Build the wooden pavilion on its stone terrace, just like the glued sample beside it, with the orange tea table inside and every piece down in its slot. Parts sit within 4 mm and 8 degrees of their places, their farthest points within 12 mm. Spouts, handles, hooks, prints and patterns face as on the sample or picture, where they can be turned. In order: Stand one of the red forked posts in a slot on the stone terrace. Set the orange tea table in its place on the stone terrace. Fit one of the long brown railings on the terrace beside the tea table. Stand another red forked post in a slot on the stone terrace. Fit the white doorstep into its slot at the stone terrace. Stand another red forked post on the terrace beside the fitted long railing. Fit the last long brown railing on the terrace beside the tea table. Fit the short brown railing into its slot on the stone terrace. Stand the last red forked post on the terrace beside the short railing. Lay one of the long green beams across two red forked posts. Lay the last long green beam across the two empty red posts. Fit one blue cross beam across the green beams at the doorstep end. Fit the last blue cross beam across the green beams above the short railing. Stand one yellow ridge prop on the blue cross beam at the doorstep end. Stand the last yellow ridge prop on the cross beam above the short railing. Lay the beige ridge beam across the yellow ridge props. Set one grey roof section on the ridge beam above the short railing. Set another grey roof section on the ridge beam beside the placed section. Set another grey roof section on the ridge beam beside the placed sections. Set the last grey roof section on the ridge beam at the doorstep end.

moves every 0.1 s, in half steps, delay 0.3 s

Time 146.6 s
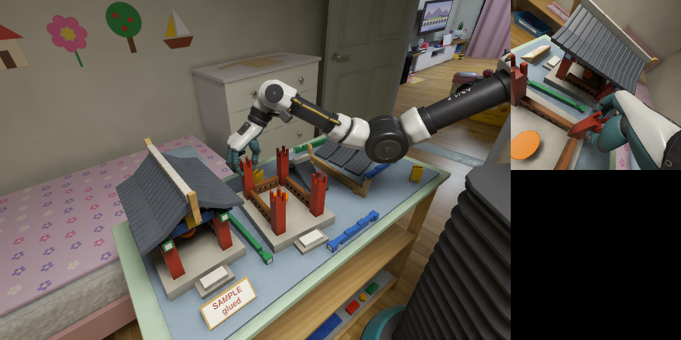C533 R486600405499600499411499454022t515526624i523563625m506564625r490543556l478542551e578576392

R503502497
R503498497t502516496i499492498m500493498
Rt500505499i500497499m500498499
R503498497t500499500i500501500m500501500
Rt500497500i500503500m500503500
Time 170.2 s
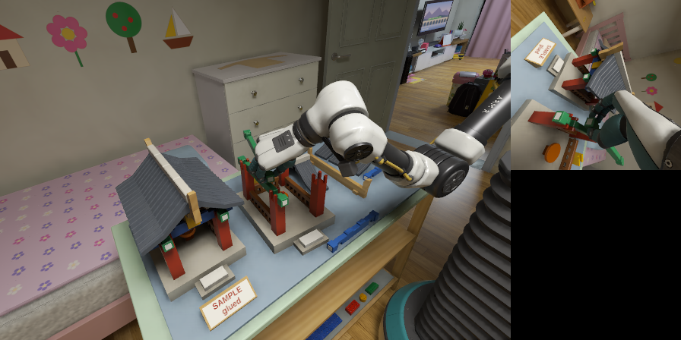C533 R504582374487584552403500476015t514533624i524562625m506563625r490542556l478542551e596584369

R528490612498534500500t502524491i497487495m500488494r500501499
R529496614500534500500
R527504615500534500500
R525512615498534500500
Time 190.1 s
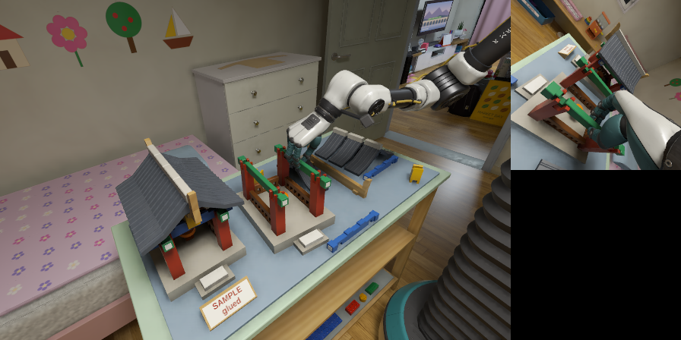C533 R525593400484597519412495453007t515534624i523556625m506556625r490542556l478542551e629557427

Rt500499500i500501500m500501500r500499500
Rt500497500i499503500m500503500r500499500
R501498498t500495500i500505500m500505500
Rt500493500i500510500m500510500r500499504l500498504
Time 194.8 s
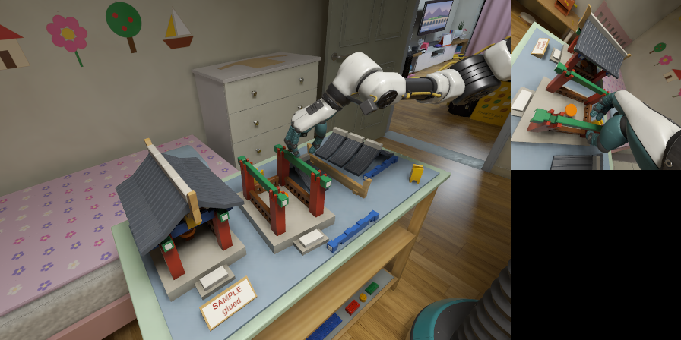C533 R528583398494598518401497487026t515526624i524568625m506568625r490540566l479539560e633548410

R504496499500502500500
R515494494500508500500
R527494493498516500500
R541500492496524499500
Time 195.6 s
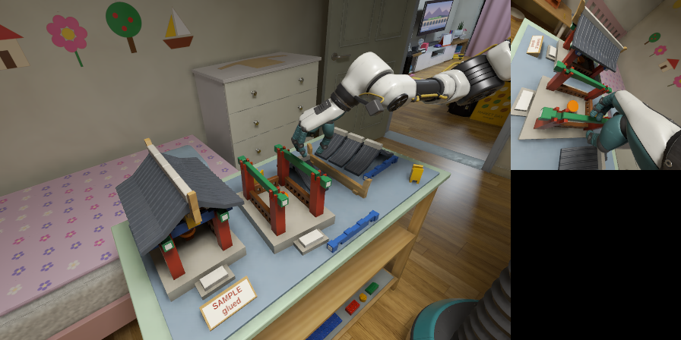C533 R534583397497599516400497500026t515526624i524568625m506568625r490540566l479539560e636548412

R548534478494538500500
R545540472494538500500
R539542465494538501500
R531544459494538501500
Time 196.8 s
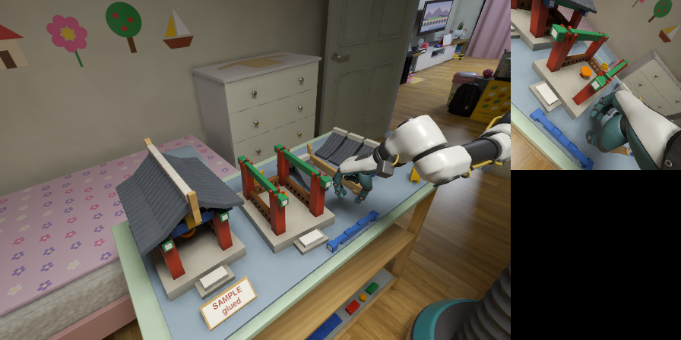C533 R555609376502600502430500572026t515526624i524568625m506568625r490540566l479539560e650568379

R508528482498512500500
R505516488498506500500
hold
hold
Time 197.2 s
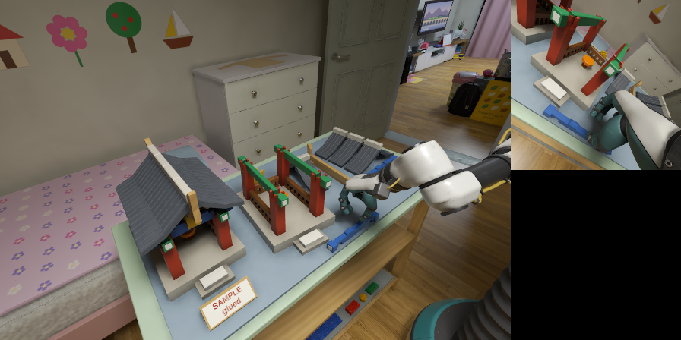C533 R557617370500600501442500582026t515526624i524568625m506568625r490540566l479539560e650569368

hold
R502510501
R502524501502500500500
R502536501
R500536500
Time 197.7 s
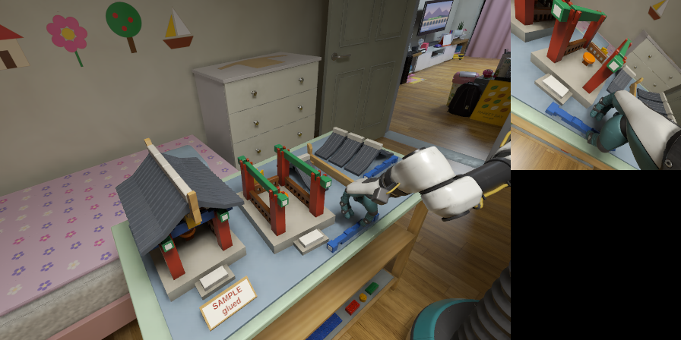C533 R558618369500600500444500583026t515526624i524568625m506568625r490540566l479539560e651569367

R500530500
R501518498
R501508498
hold
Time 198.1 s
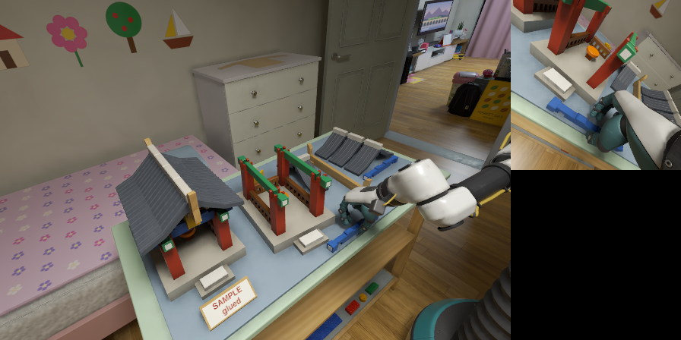C533 R558626369501600500444500583026t515526624i524568625m506568625r490540566l479539560e650569366

hold
Rt500504500i500495500m500495500
hold
Ri500495500m500495500
Rt500503501i500495500m500495500
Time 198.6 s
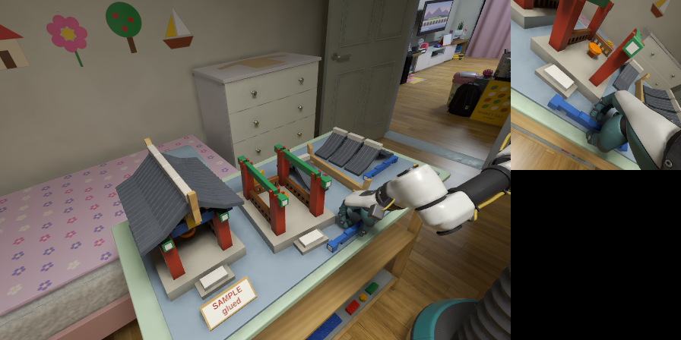C533 R558628369500600500444500583026t515526624i524568625m506568625r490540566l479539560e650569366

Rt500503501i500495500m500495500
Rt500504500i500494500m500495500
Rt500506500i500494500m500495500
Rt500502500i500494500m500495500
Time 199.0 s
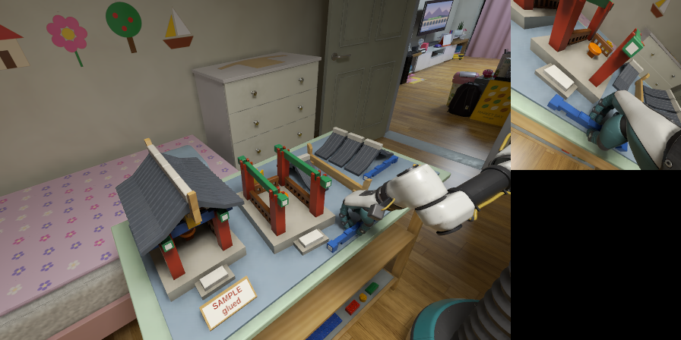C533 R558628369500600500444500583017t515530624i524562626m506562625r490540566l479539560e650569366

Rt500505499i499497499m500498499
Rt501515495i498494497m500495497r500500498l500500498
Rt503525490i498491495m499491494r500500497
Rt503526489i498488495m499489494l501500497
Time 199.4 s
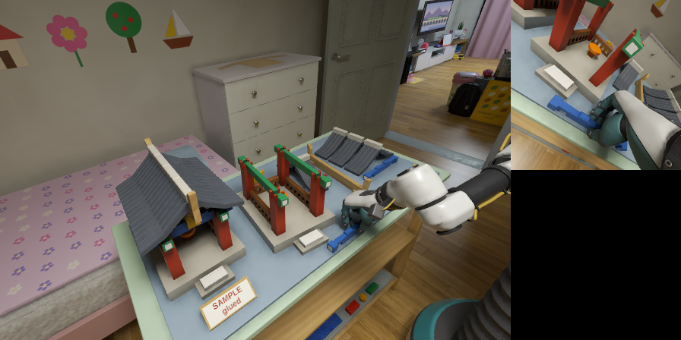C533 R558628369500600500444500583010t515532625i524557626m506557626r490540566l479539560e650569366

Rt503525490i498486495m499488494r500500497
R502492500i497486495r500500497l501501497
R502486500
R502478500r500500497l500500498
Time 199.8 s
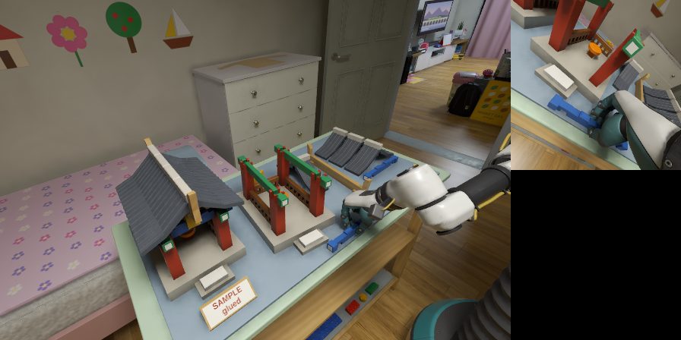C533 R558628369500600500444500583007t515535624i524557625m506557625r490540564l479539557e650569366

R502472500r499500497l500500498
R500468498
R500470498r500501497l500501498
R501480498
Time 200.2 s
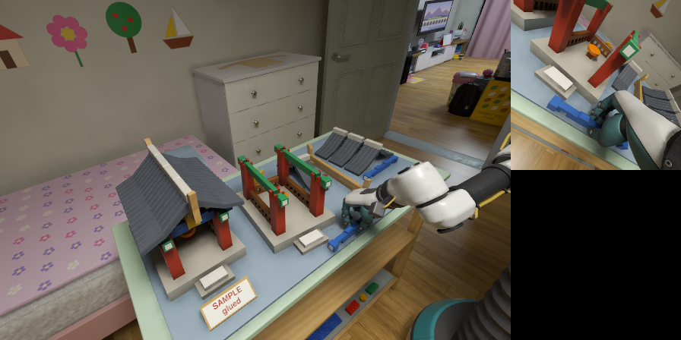C533 R558626369500600500444500583007t515535624i524556626m506557625r491540561l479540555e650569366

R502490500
Rr499501499l500501499
hold
hold
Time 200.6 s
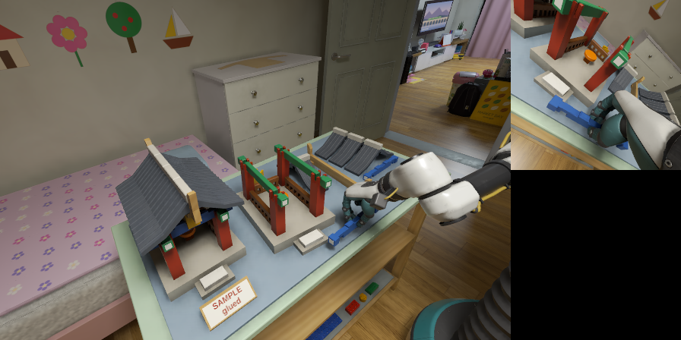C533 R558621369500600500444500583007t515535624i524556626m506557625r490541557l479541552e650569367

Rr500502499
hold
R500496498
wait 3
R494474493
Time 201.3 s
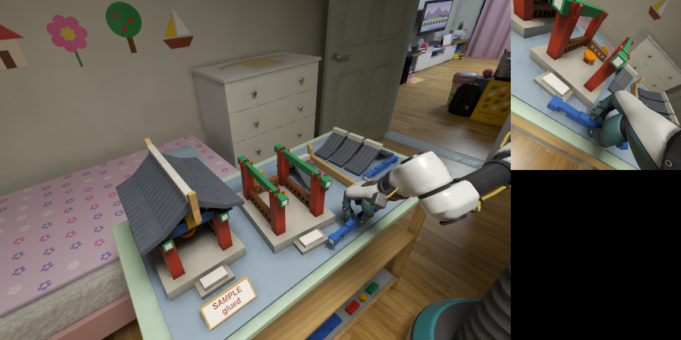C533 R558621369500600500444500583007t515535624i524556626m506557625r490543556l478542551e650569367

R488448486500502502500
R478420479501506504500
R471406476503508503500
R459396477502508501500
R450396484502508501500
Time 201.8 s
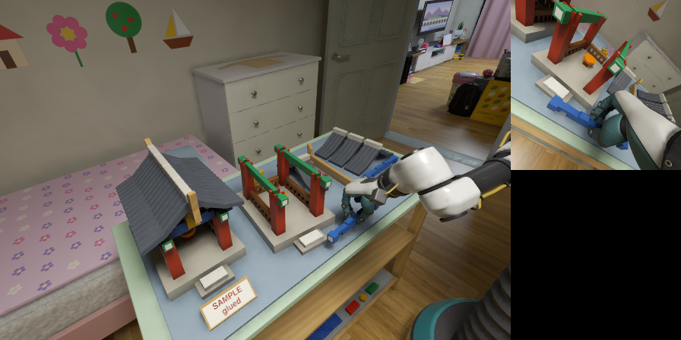C533 R556616368500600500444500583007t515535624i524556626m506557625r490543556l478542551e649569366

R438404499502508501500
R427416514500508502500
R421434528500506502500
R419454537500506502500
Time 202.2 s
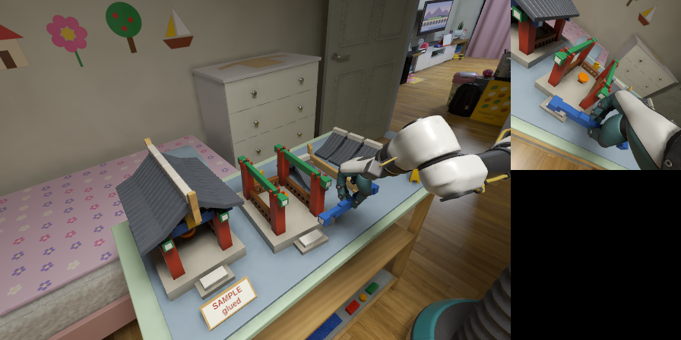C533 R548597364498600502449497586007t515535624i524556626m506557625r490543556l478542551e639565361

R425480537500506502500
R435496535
R453508528500504502500
R470510520
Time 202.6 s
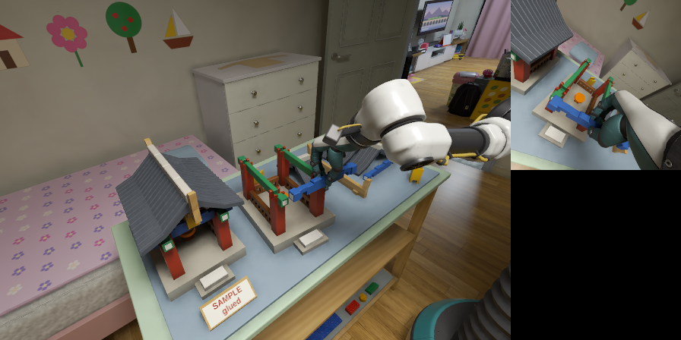C533 R532584369498600503453497588007t515535624i524556626m506557625r490543556l478542551e622556361

R488506509
hold
hold
hold
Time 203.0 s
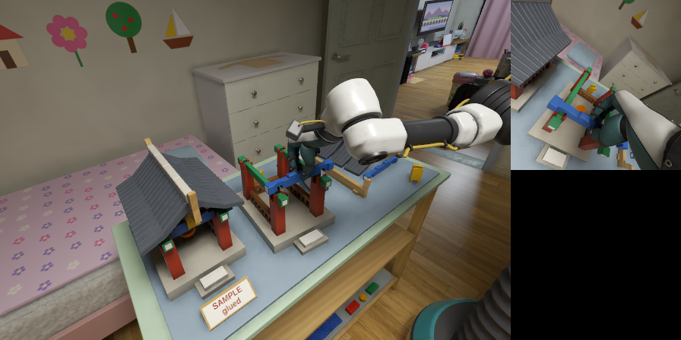C533 R521585375497600503456496590007t515535624i524556626m506557625r490543556l478542551e614548361

hold
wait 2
Rt504524490i497486494
hold
hold
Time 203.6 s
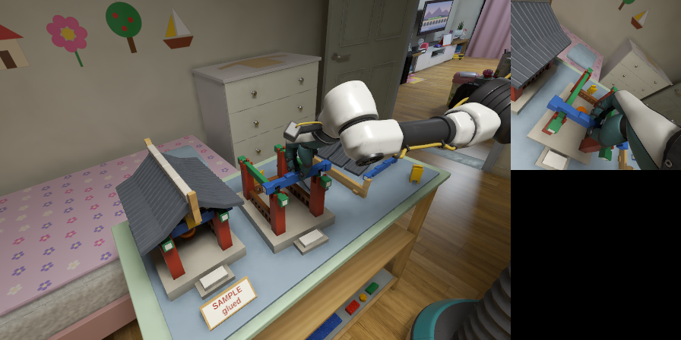C533 R520586376497600503456496590007t515535624i524556626m506557625r490543556l478542551e613548362

R504496499
R504500499501500498500
R504504499
R504506499
R504508499
R504508499
R504508499
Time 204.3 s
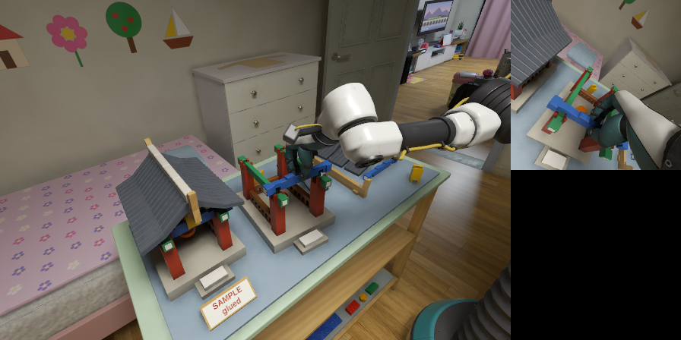C533 R521587376498600503456496590007t515534624i524556626m506557625r490543556l478542551e613548361

R504510499
R504512499
R502510500
R502508500
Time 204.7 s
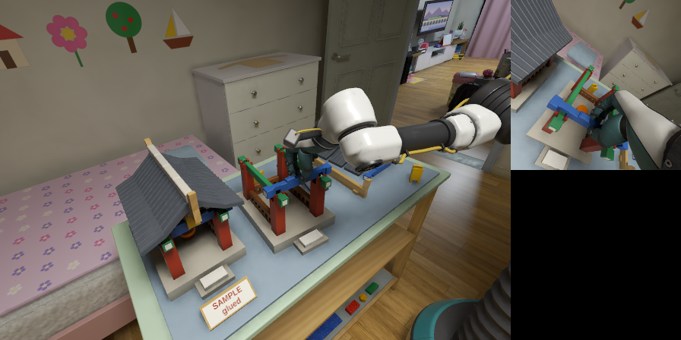C533 R521589376498600504456496590007t515534624i524556626m506557625r490543556l478542551e614548361

R503512497
R505516497
R505520497
R505524497
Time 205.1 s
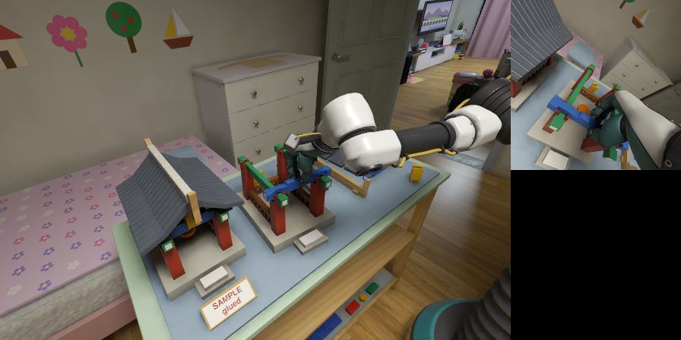C533 R521591376497600504456495590007t515534624i524556625m506556625r490543556l478542551e614548361

R500498500500500500500m499490496
R502498500500500498500t503525490i497488495m499489495
hold
hold
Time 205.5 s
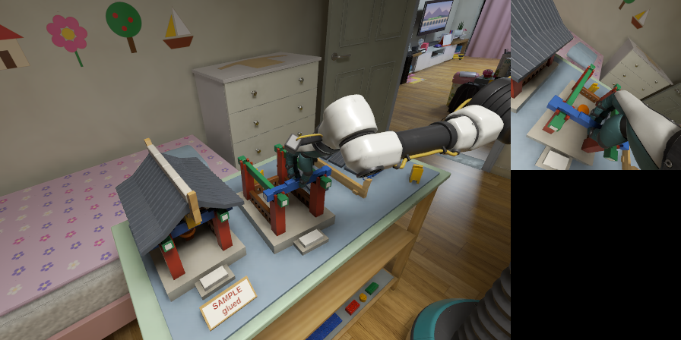C533 R521591376496600504456495590007t515534624i524555625m506556624r490543556l478542551e614548361

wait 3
R501502498
R499502496
R499504496
hold
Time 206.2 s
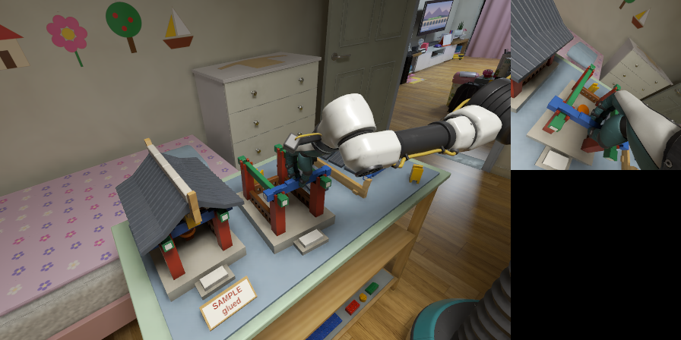C533 R520591376497600504456495590007t514534624i523556625m505556625r490543556l478542551e614548361

R504504501
R509504504
R511504503500500498500
R508506500
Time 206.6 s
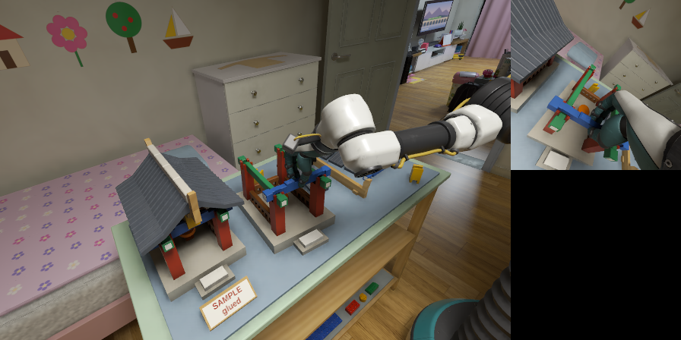C533 R520591375497600504456495590007t514534624i523556625m505556625r490543556l478542551e613548360

R504510499
R501512498
R504514499
R505518497
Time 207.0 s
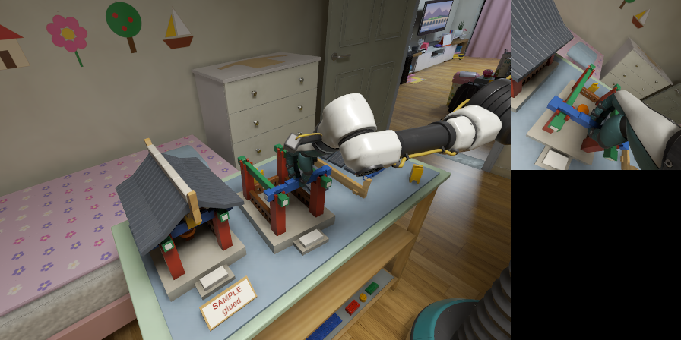C533 R521591376497600504456496590007t514534624i523556625m505556625r490543556l478542551e614548361

R507522496
R507524494
R507526496
R500498500500500500500
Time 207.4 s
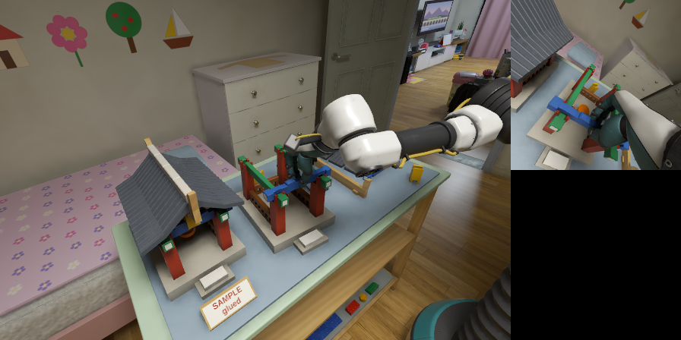C533 R521591376497600504456495590007t514534624i523555625m505556624r490543556l478542551e613548361

hold
hold
hold
hold
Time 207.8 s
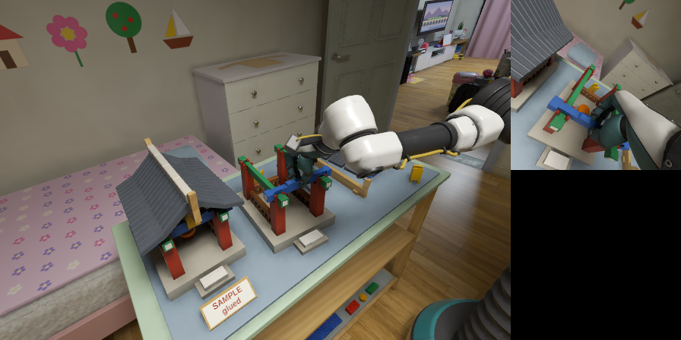C533 R521591375496600504456495589007t514534624i523555625m505556624r490543556l478542551e613548361

hold
hold
R506502500
R509504502
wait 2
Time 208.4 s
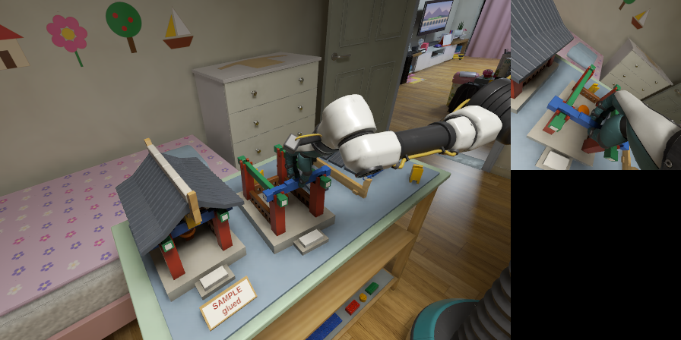C533 R520591376496600504456495590007t514534624i523555625m505556624r490543556l478542551e614548361

R501504498
R497504495
R495504495
R500506498
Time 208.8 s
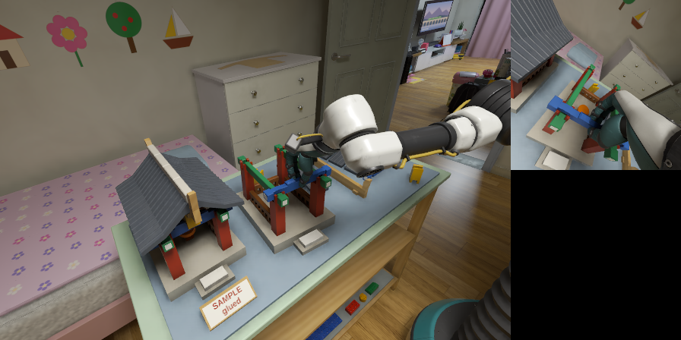C533 R521591376496600504456495589007t514534624i523555625m505556624r490543556l478542551e614549361

R504510501
R506512500
R506514500
R508516498
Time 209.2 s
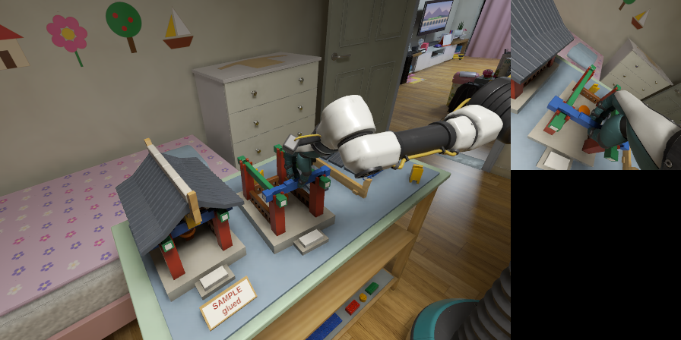C533 R520591375496600504456495589007t514534624i523555625m505556624r490543556l478542551e613548360

R507520496
R509524496
hold
hold
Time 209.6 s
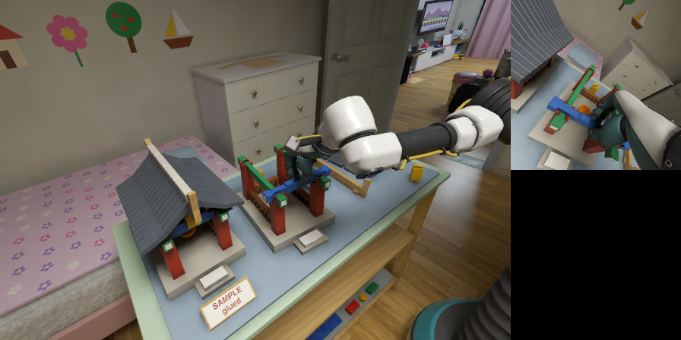C533 R520591375495600504456494589007t514534624i523555625m505556624r490543556l478542551e614548361

hold
R505518497t504529488i498486494m500488494
R505522497t505531487i498485494m500486494
R505526497
R505532497t505532486
R505534497
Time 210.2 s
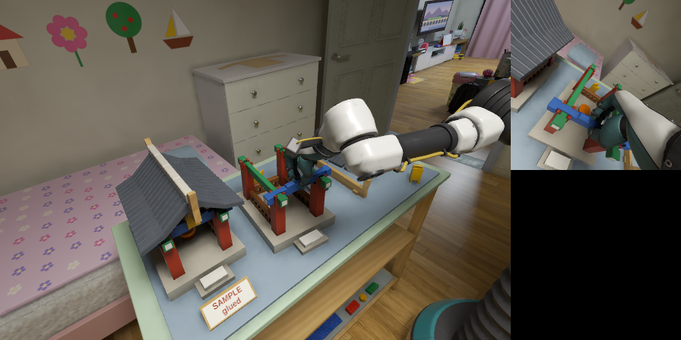C533 R520592375495600504456494590007t514534624i523555625m506556624r490543556l478542551e614548360

R505534497
hold
hold
R505502497
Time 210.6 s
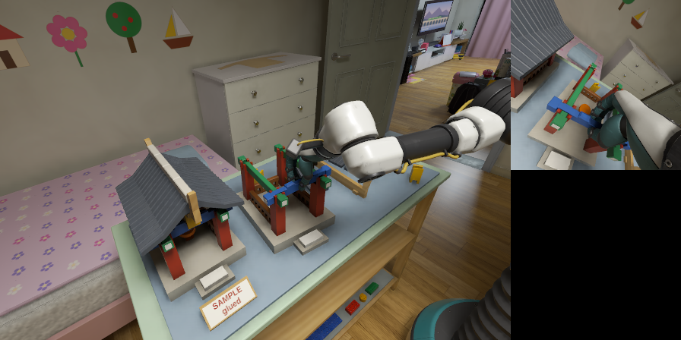C533 R520593375495600504456494590006t514534624i524555625m508556624r490543556l478542551e614548360

R505474497
R503454497
R503444497
R505458497
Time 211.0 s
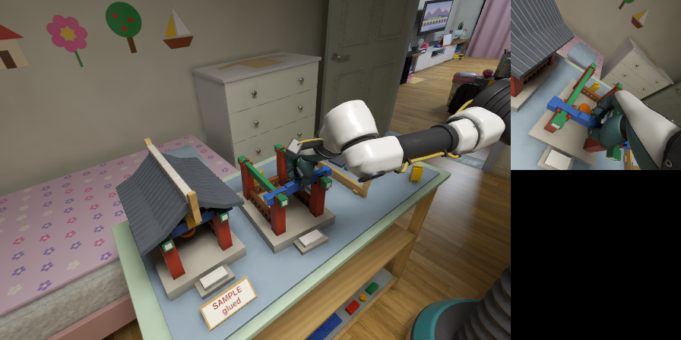C533 R521593375496600504456495590007t515534624i524556626m508556625r490543556l478542551e614549360

Rt505530486m497483490
hold
R502494500
hold
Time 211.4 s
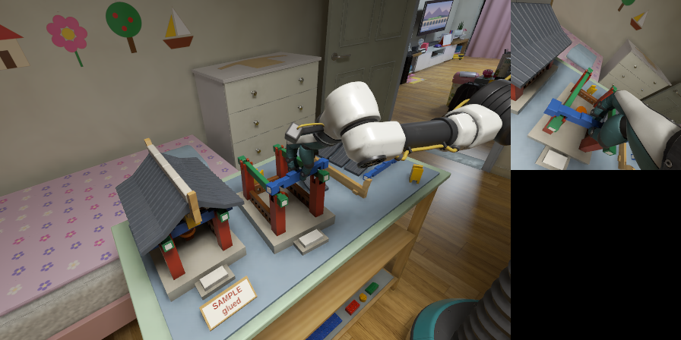C533 R521585375496600504456495590006t513535624i524555625m509558626r490543556l478542551e614549361

R502494500t507530487
hold
R502496500502502500500
R502500500504508501500t507528488i496487494
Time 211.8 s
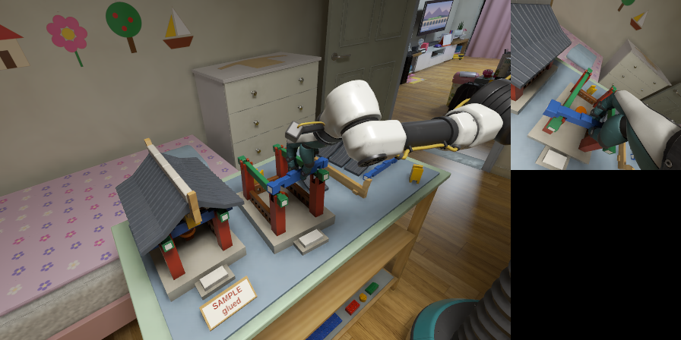C533 R521585375496600504456495590006t513535624i524555625m510558626r490543556l478542551e614548361

R501504498507516502500t507527489i497488495
R500506498507522502500t507526490m495484491
R500508498507522502500i498489495
R502506500t507526490
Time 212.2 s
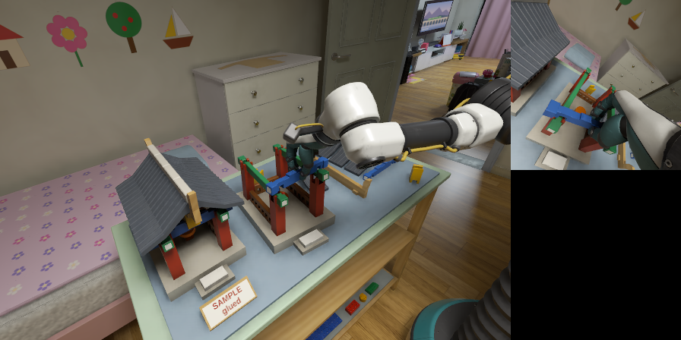C533 R521586375496600506459493591006t513535624i524555625m510558626r490543556l478542551e613548360

R504506499502506501500
R504504499
R504502499t508525490i497489496m498485491
R504502499
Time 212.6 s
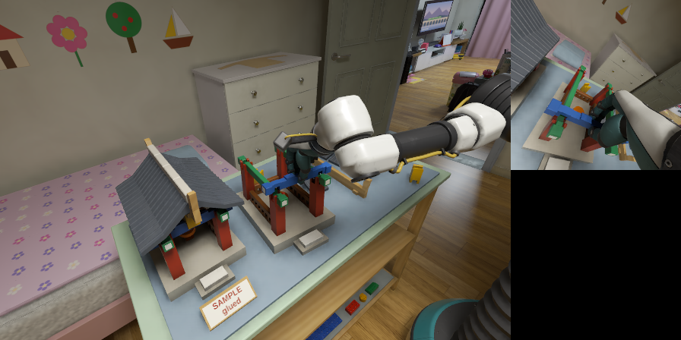C533 R520588375496599510470490595007t513534624i524555625m507558626r490543556l478542551e611545357

R504506499m499485492
R504506499
R504508499
R502512500
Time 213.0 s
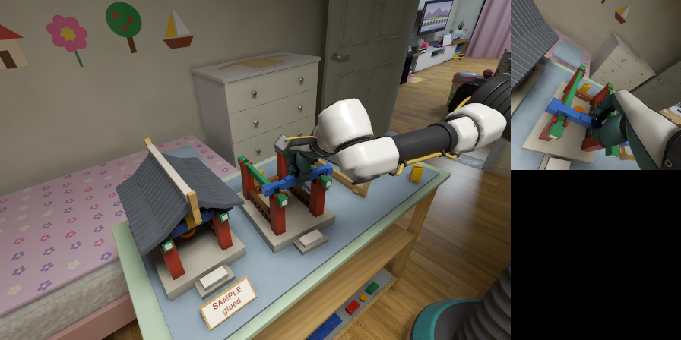C533 R520589375495599510470489595007t513534624i524555625m504557625r490543556l478542551e610544356

R502516500
R504516499
R506516500
R506518500501500496500
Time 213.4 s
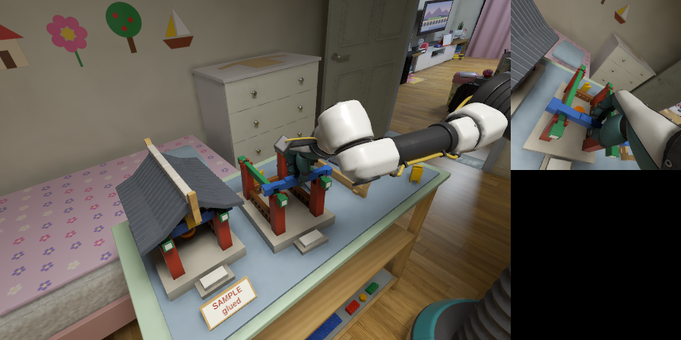C533 R520589375495599510471489595007t514534624i524555625m505557625r490543556l478542551e610544356

R506522500
R506526499502500493500
R506530499t504525490m500488495
R500494500500500500500
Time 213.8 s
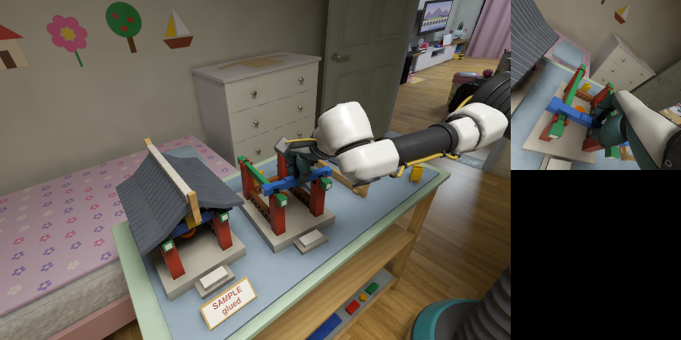C533 R520590375495599510470489595007t514534624i524555625m505557625r490543556l478542551e610544356

R500482502
hold
hold
hold
